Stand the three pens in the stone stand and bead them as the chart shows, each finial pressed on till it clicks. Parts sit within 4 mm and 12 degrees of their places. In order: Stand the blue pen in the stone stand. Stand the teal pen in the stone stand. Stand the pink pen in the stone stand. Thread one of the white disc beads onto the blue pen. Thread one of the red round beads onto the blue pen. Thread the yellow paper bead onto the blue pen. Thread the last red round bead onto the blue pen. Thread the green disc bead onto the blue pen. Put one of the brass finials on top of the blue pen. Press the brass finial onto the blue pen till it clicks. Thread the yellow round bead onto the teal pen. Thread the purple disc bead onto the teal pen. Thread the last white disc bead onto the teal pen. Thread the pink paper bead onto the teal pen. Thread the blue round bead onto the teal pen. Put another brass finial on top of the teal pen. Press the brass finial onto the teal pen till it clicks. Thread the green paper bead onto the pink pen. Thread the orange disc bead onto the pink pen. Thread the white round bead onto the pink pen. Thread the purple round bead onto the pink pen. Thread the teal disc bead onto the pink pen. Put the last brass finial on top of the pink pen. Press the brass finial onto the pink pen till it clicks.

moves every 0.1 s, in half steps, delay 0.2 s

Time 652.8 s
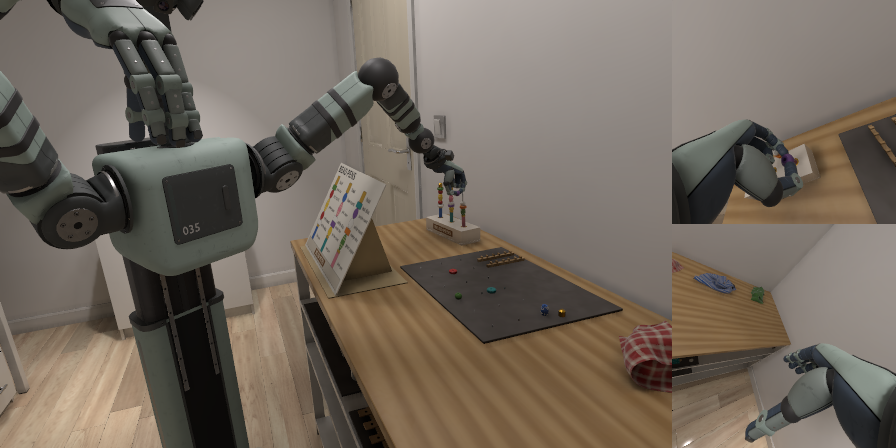C516 R469502342500600501570501429080t513490603i518589604m503590605r489590602e392470382 L587576564511598486421500439005t515474590i516451591m505462554r491465549e528492506

L523498567501522498500
L513512539501514498500
L506512516
hold
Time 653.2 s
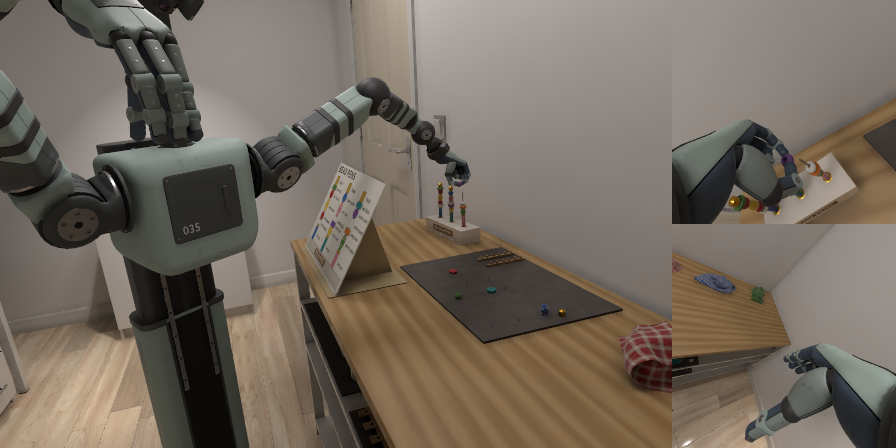C516 R469502342500600500570501429080t513490603i518589604m503590605r489590602e392471382 L593575580508598484411499454004t515474590i516451591m505462554r491465549e526501529

L498496499
hold
hold
hold
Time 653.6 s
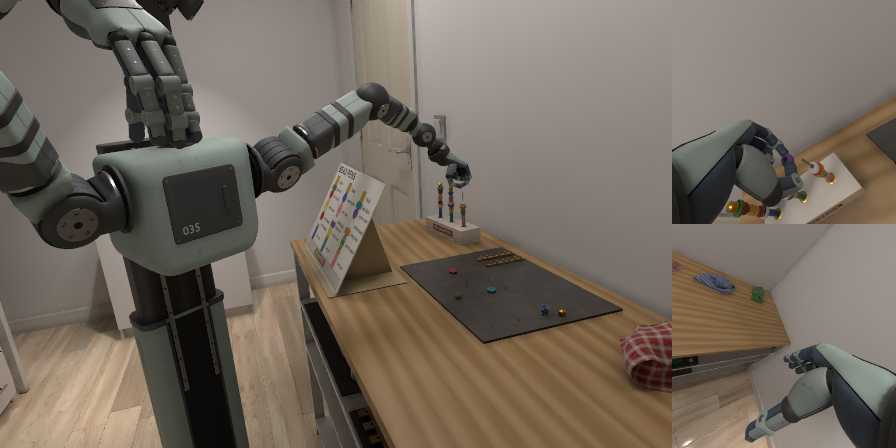C516 R469502341499600501570501429080t513490603i518589604m503590605r489590602e392471382 L594576581508598484410500455005t515474590i516451591m505462554r491465549e526504532

hold
L496498498
hold
hold
